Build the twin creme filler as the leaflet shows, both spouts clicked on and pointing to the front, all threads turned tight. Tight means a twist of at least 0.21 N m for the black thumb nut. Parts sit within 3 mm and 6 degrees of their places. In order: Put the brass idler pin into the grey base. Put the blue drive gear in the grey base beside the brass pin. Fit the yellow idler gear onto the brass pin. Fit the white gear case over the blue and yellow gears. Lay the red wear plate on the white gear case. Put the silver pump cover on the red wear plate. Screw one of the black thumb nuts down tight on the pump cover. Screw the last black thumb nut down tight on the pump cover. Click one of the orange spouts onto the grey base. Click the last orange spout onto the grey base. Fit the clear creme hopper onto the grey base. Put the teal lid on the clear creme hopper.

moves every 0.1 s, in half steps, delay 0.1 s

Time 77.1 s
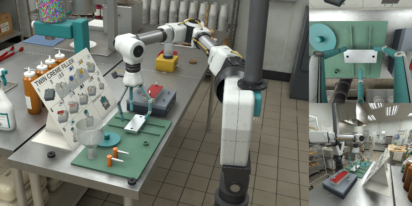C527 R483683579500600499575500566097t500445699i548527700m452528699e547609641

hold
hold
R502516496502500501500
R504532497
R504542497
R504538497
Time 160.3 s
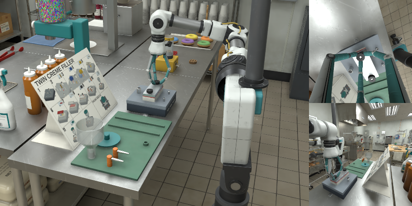C527 R508673644500600500519500402023t500482698i517508699m485510699e595616645

R502496496500568500500e501506503
R502496496500568500500
R502496496500568500500
R503496495500570500500i469491488m521480489
R503496495500570500500
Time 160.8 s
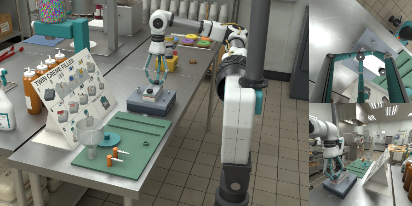C527 R508673644500600500471500404023t500482699i518506699m486511699e595616645

R503496495500566500500i468493488m519478490
R503496495500554500500
R501496494500542500500i467495488m518476489
R501496494500532500500
R499496497500526500500t501521493i469498489m519473488
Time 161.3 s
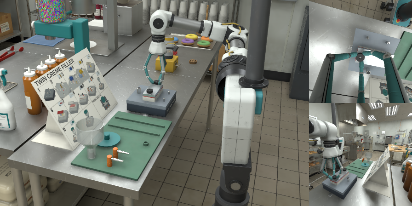C527 R508673644500600500439500421022t500482699i515504698m485513699e595616645

R498496499500524500500t501521493i470500489m519471488
R498496499500524500500
R498496499502524501500i469502489m518469488
R498496499502524501500i468503489m517467488
R501498498500496500500
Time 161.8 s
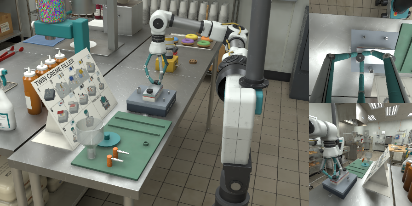C527 R508673644500600500428500431022t500482699i515503698m486513699e595616645

Rt501521493i468505489
hold
R501498498500496500500
hold
Rt500512496i481501494m515486494
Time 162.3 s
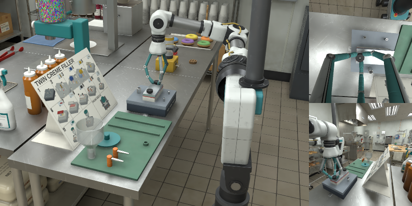C527 R508673643500600500431500427022t500482699i514506698m484513699e596616645

Rt500502499i497500499m502497499
Rt500499500i501500500m499500500
Rt500498500i501501500m498499500
Rt500498500i501502500m498500500
Rt500498500i501502500m497500500
R501496498t500497500i502503500m496501500
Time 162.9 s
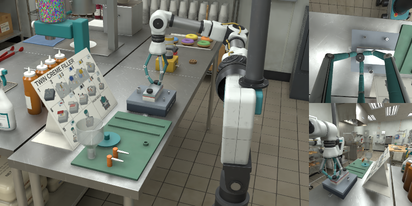C527 R508673644501600500431500427029t500479699i518506699m482515699e595616645

Rt500498500m497501500
Ri503503500m499500500
Rt500499500i503503500m499498500
Rt500498501i502503501
hold
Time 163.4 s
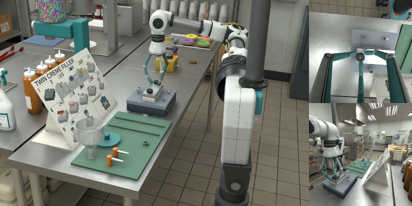C527 R508673644501600500431500428037t500476699i522511699m478514699e595616645

Ri501502501m500499500
Ri500501500
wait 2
R501470494
R497446485500496500500t500501500i499500500
R484440446500482500500t500505498i494496498m506496498
R472454401500466500500t500501500i499499500m501499500
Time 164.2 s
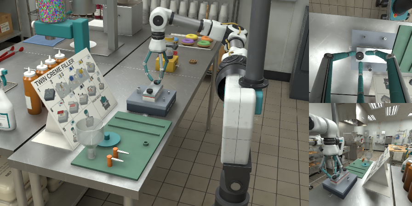C527 R507667642500600500433500426034t500477699i520512699m480512699e593617646

R461478363500452500500
R455496344500446500500
R453506335500444500500
R452510333500442500500e380538494
R452512333500442500500e369534486
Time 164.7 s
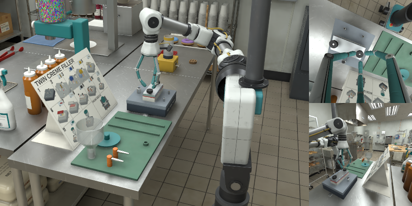C527 R498666612500600500464501407034t500476700i520511699m480512699e572625647

R452512333499442502500e371510478
R452512333497442501500e370490470
R452510333497442501500e375470466
R454510334498442499500e368458453
R454512334500442500500e367462443
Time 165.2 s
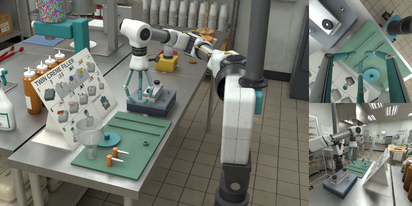C527 R487669578500600500505500400034t500476700i520511699m480512699e543623640

R454512334500444500500e366458429
R454512334499444502500e368470417
R455512336499444502500e372480405
R453512335499442502500e376492394
R454512338499442502500e387498390
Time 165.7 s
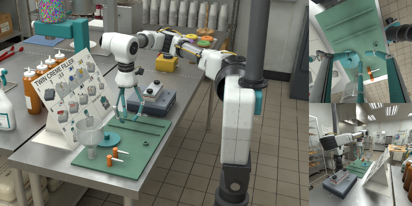C527 R477671545500600501544500410034t500476700i520511699m480512699e513617622

R456514346499446502500
R469524381497460501500
R481534421497474501500
R493532462
R499520486499494502500
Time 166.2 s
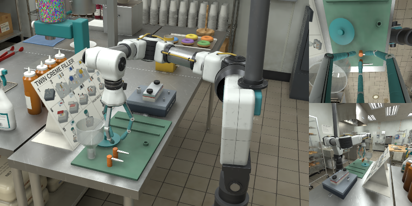C527 R470677522501600500566500425034t500476700i520511699m480512699e498619605

hold
R502504496
hold
hold
R501498498
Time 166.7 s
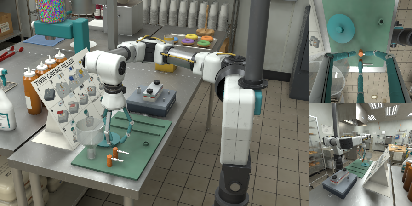C527 R470678522500600500567500426034t500476700i520511699m480512699e498620605

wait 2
R503514499500502500500
R504530497
R504542497
R503538499
R501526498
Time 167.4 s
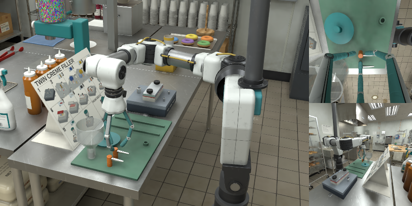C527 R470684522500600500566500425034t500476700i520511699m480512699e498622605

hold
hold
R502500496t500503500i498499500m502499500
Rt500505500i496498500m504498500
Rt500505500i496498500
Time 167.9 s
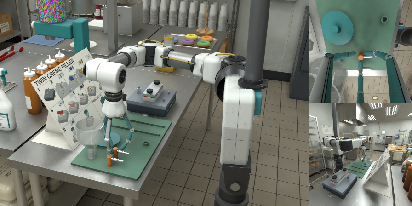C527 R470686522500600500566500425030t500479700i518510699m481511699e498623605

Rt500505500i496498500m504498500
Rt500505500i496498500m504497500
Rt500505500i496498500m504497500
Rt500505500i496498500m504497500
Rt500505500i496497500m501500500
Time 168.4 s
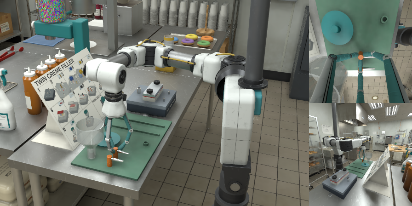C527 R470686522500600500566500425017t500487700i513508700m486508700e498624605

Rt500503498i496497498m505498498
Rt500508496i489494495m512493495
Rt500509496i487493494m514492494
Rm512492495
Ri488494496m512493496
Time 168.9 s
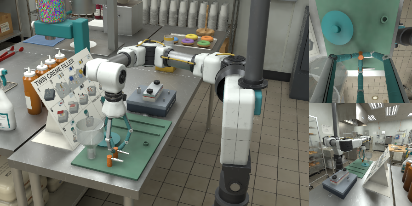C527 R470686522500600500566500425014t500488699i512507699m487507699e498624605

hold
hold
R504470500
R507444508
R523430542
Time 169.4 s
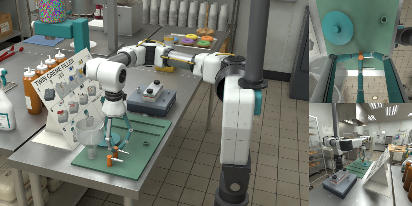C527 R470683523500600500566500425014t500488699i512507699m487507699e499622606

R542436582501500498500
R558452620i487493495m513493495
R567466641
R571476650501498498500
R573480651
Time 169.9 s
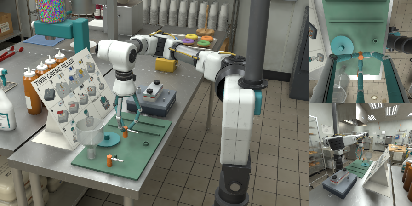C527 R481673545500600500566500425014t500488699i512507699m487507699e516619625

R571480650502498496500e656498606
R571480650502498496500e666496593
R571480650
R571480650
R571480650501498498500i486494495
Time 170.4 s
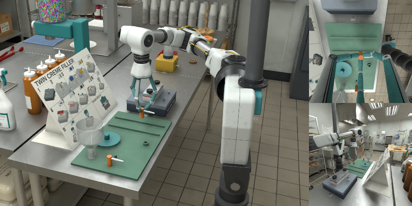C527 R495670577501600500567499426014t500488699i512507699m487507699e549618643

R571480650502498496500
R571480650
R570482652
R572482653503498499500
R570480652
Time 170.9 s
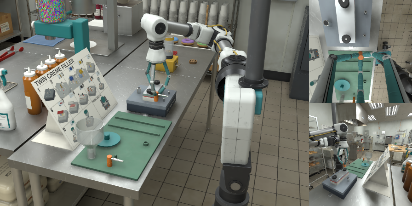C527 R510666609502600500568498427014t500488699i512507699m487507699e584618647

R570480647501496498500
R566484638e604500481
R552504606e578506483
R533524566
R516528529503500499500
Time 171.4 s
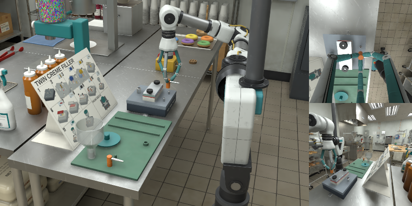C527 R522666634503600500569498428014t500488699i512507699m487507699e604619643

R506520510
hold
hold
R502500496
hold
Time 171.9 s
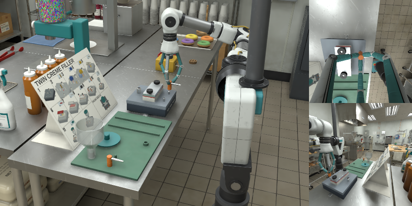C527 R523668636503600501569498428014t500488699i512507699m487507699e606619643

hold
hold
Rt500510497i483493493m516491493
R498498499498496499500t500517494i474488488m525486488
R496498500499494497500t500519493i471486487m528484487
R496502500499494497500t500519492i471485486m529484486
